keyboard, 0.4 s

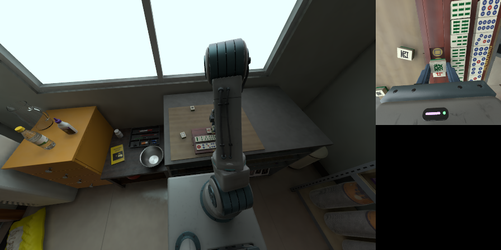R 177 672 495, -1 100 0, 13 0 -99, 39. Base. Camera 736, 0 79 61, 100 0 0

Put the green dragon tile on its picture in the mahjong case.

> a3 f13 x39
